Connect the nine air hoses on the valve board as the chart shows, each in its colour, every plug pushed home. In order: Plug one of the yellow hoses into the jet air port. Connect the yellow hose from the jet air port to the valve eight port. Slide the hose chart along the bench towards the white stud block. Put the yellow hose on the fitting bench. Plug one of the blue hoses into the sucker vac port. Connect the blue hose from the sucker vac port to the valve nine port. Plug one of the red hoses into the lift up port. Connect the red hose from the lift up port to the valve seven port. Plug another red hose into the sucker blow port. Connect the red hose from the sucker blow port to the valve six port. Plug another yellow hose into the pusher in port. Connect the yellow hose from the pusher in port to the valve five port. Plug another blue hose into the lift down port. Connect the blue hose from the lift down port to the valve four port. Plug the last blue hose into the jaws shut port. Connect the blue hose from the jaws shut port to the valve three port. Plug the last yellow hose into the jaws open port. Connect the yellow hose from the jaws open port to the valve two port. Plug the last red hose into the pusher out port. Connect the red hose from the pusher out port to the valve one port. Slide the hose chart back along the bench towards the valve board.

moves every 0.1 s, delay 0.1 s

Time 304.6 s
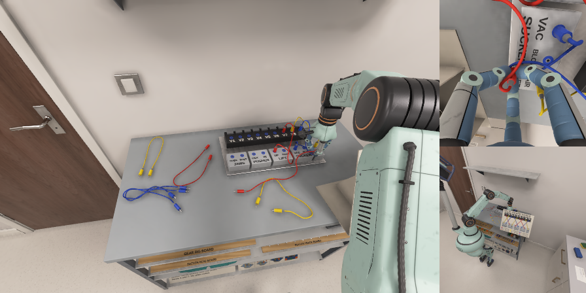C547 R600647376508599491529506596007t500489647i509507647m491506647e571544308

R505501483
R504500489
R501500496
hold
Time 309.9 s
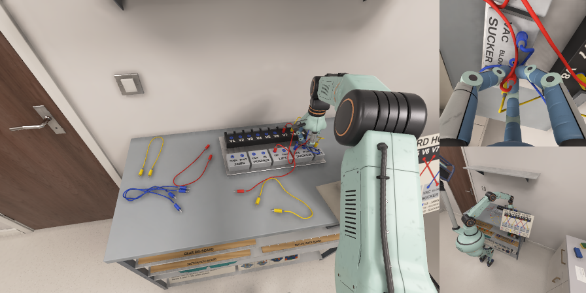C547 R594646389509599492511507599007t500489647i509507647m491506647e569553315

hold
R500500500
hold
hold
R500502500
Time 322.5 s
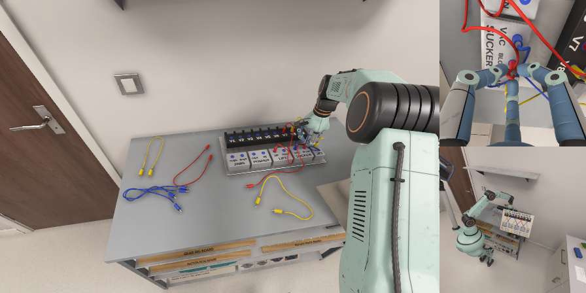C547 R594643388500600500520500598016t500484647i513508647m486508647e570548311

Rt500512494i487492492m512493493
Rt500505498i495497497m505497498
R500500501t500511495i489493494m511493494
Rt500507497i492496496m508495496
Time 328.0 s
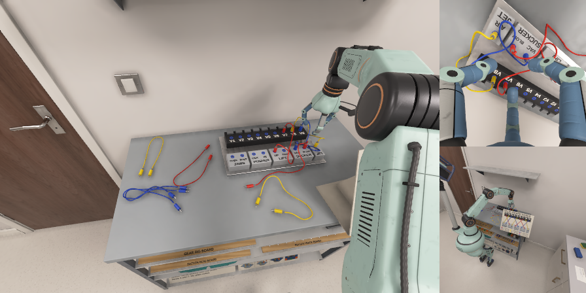C547 R594622389500600500405500469050t500467647i528516646m471516646e570542307

R500498500500487500500
hold
R500500500
R500500500500500500500
hold
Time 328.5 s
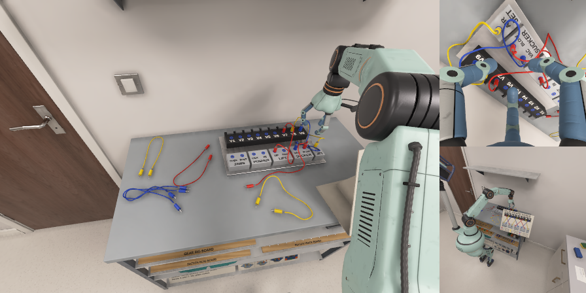C547 R594622389500600500412500452050t500467647i528516646m471516646e570541307

hold
R480500487500511500500t500511500i491495500m510495500
R461501475500522500500t500504499i496498499m504498499
R453500469500529499500t500504500i497499500m503499500
R453500469499532500500t500505500i496498500m504498500
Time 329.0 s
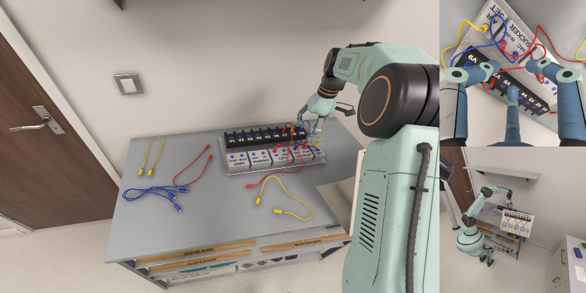C547 R585622383500600500406500467038t500473647i524514646m476514646e565535302

R455501471499532501500t500504501i497498501m503498501
R455501471499532501500t500505500
R453501470500533500500t500502499i498499499m502499499
R454501470500532500500t500509497i490494496m510494496
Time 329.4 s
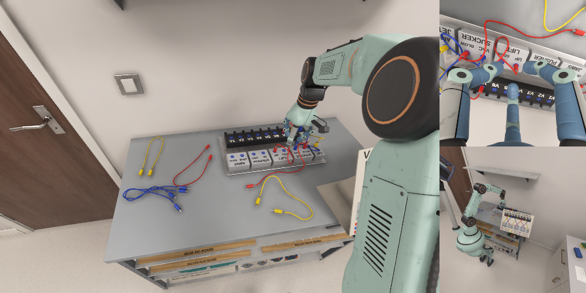C547 R565622370501600500401501514032t500477647i521512647m479512647e556525291

R455502470499532501500t500501500i499500500m501500500
R455506471499532501500t500504498i495497498m505497498
R458516474500532501500t500496501i503502502m497502502
R463527477500532501500t500497501
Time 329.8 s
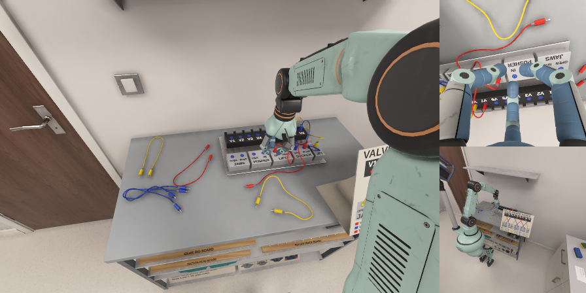C547 R545624357501600500419501559023t500481646i517510645m483510645e549518282

R473539482500532501500
R481547488500532501500
R487552493500532502500
R492550495500530502500
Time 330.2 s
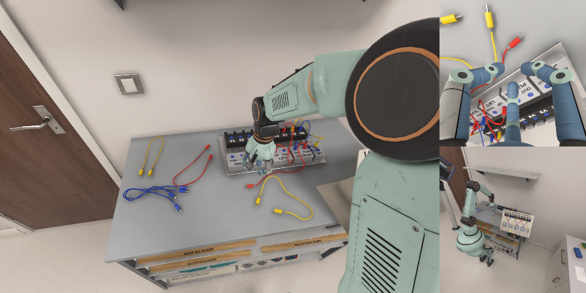C547 R533639349501600500455501589027t500478646i518511646m482511646e544520284

R496531497500519501500
R499510499
R500500500501501500500
hold
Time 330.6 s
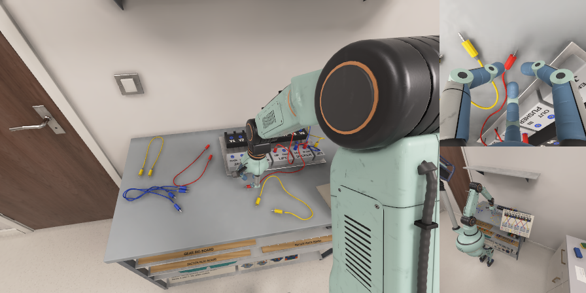C547 R531653348500600499483501598027t500478646i519511646m481511646e542525291

R500500500
R500502500
R500510500500499500500t500504499i495497498m505497498
R501518500500498501500t500501500i500499500m500499500
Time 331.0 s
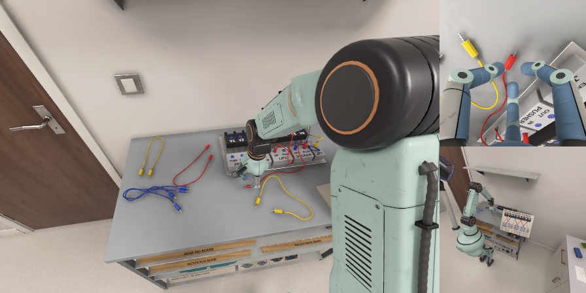C547 R531653348500600500483500598027t500478646i519511646m481511646e542525291

R501520500t500504499i495497498m505497498
R500517500500499500500t500499501i501501501m499501501
R500511500i501501501m499501501
R500505500
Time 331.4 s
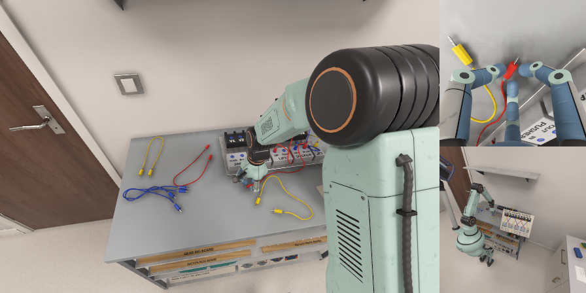C547 R531661348500600500481500598020t500481646i515509645m485509645e542529296

R500503500t500499500
hold
hold
Rt500504500i496498500m503498500
hold
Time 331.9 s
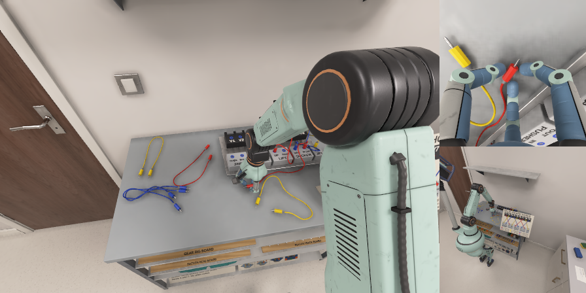C547 R531662348500600500480500598023t500480646i517510646m483510646e542530297

Rm504498500
Rt500499500i501500500m504498500
Rt500503499i496497498m504498498
Rt500509496i488493494m511494494
Rt500515493i481489489m517490490
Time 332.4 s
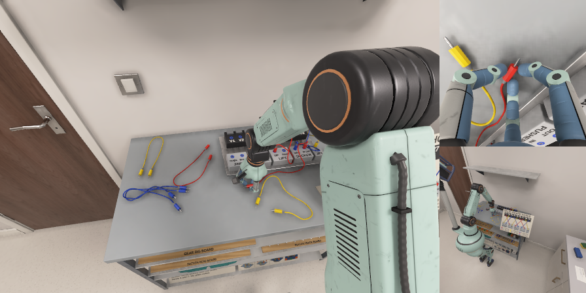C547 R531662348500600500480500598018t500482646i515509646m486508646e542530297

Rt500516492m516489489
Rt500516492i490491493m510489493
Rt500515493i489491492m511491492
hold
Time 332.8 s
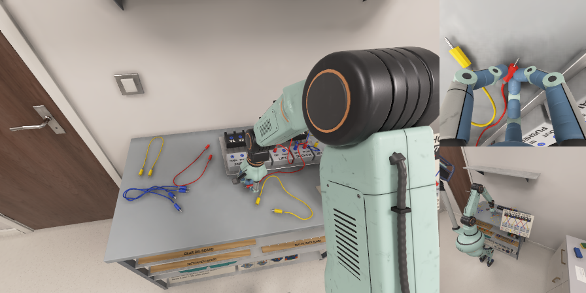C547 R531662348500600500480500598006t500484645i506506643m494507643e542530297

hold
hold
R500501501
R500500501
R500499501
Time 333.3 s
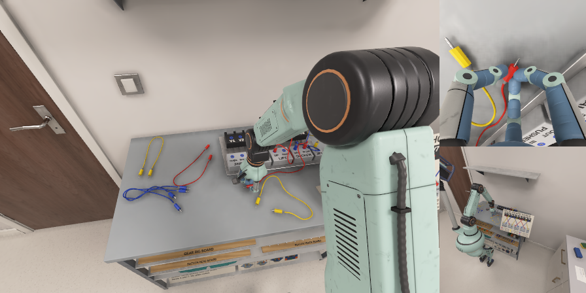C547 R531662348500600500480500598006t500485646i506506643m494507643e542530297

R500494500
R500487500
R499472501501502500500
R498460503503503500500
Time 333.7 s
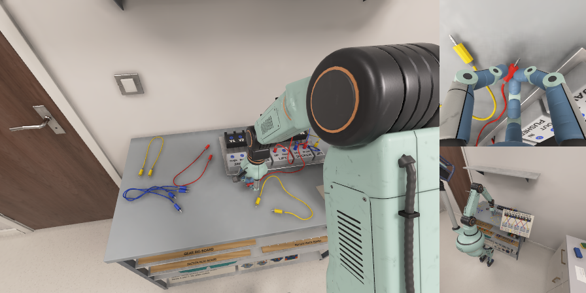C547 R531658348500600500481500598006t500485646i506506643m494507643e542528295

R496458511503503500500
R492463521503503500500
R488479531503503500500
R486497537503503500500
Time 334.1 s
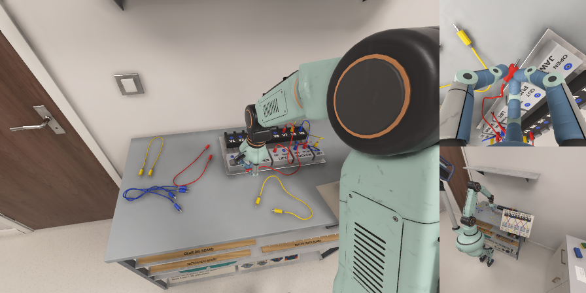C547 R528641355500600505485495599006t500485646i506506643m494507643e543522287

R488519534503503500500
R492531526504503501500
R496523513
R499508504
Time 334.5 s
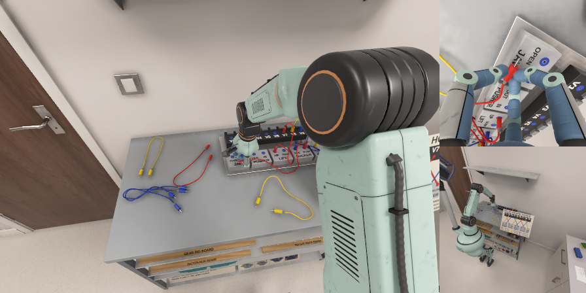C547 R524649368500600509490491599006t500485646i506507643m494507643e540530296

R500501500501500500500
hold
hold
R501501499
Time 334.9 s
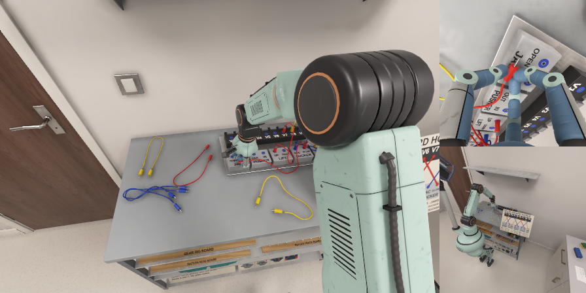C547 R524650368500600510490490599006t500485646i506507643m494507643e539531297

R501502498500499499500t500510495i494493496m506493496
Rt500503499i503499501m497498501
R500501499501499501500t500497501i510503504m490502504
R501500498506498508500t500496501i511503504m489503504
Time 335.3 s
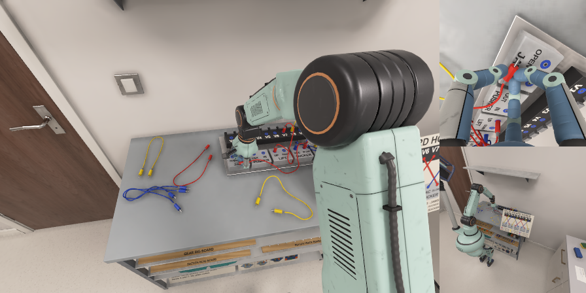C547 R524650368500599510489490599008t500484646i507507643m493507643e539531297

R502501497512497516500i512503504m488503504
R504500497513497518500t500498500i508502502m492502502
R505500498511496515500t500500499i502500500m496501501
R503501500509495514500t500501500i499500500
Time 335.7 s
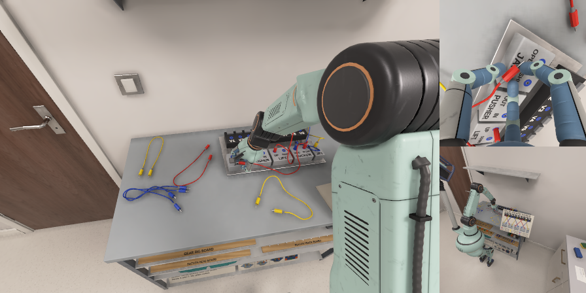C547 R524650367479595525489473596025t500480647i519510647m483510647e544527294

R502502500508495513500i498499499
R503502499509494515500
R503503498510492518500
R503503499512489521500i499500500
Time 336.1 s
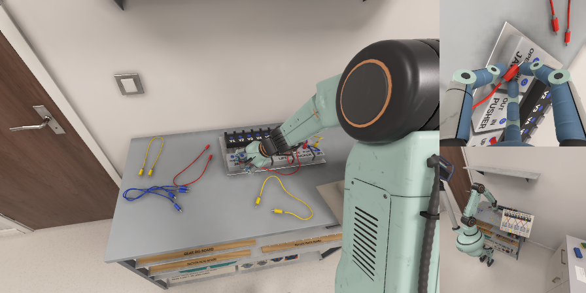C547 R525650366458584534488458590023t500481647i517510647m483511646e550526294

R503504499514487522500m498499501
R504504499516485523500m498498501
R504504499516483523500
R503505498515481522500
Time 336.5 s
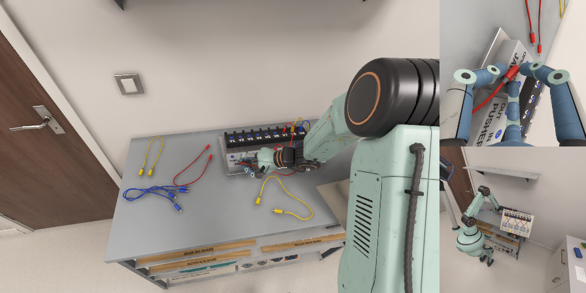C547 R525651366428558538489437576022t500481647i517510647m483510647e560534302

R503506497514480521500
R502506497513481519500m499498500
R501504498508488512500
R500502498503495505500
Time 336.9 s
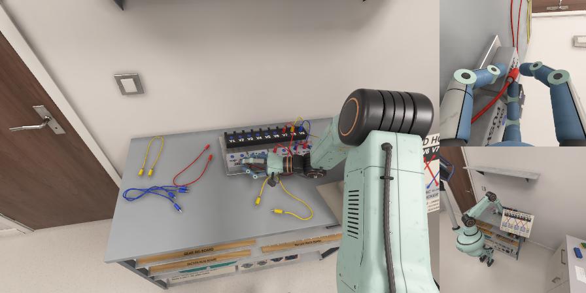C547 R526652365408529525491420559022t500481647i516510647m483511647e570553314

hold
Rm499498500
hold
hold
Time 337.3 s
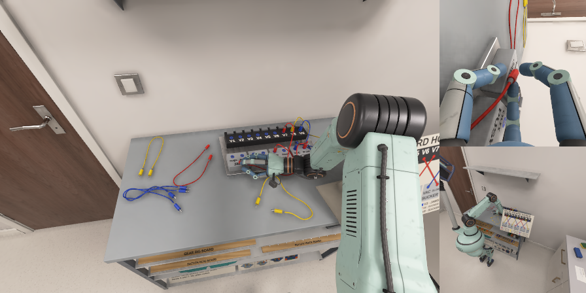C547 R526652365406527523491419558023t500481647i516510647m483510647e572556316

R497500500
R495500499m500497500
hold
R499501500
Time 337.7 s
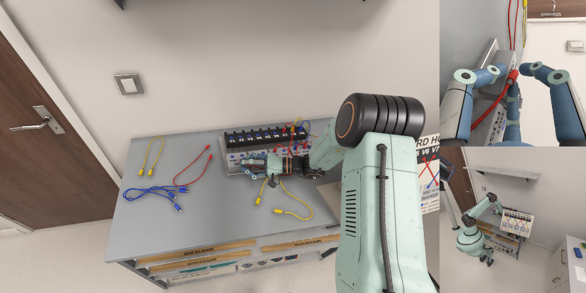C547 R525652364406526523491419558022t500481647i516510647m483510647e571556316

Rm500497499
hold
Rt500505500i495497500m505496500
Rm504497500
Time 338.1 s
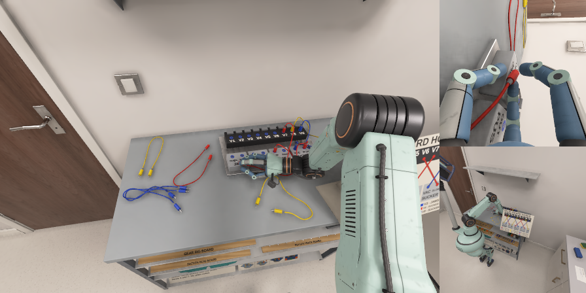C547 R525652365406526523491419558022t500481647i516510647m484510647e571556316

Rt500506500m504497500
Rt500506500i495497500m505496500
Rt500504500i495497500
Rt500502499i498499499m502498499
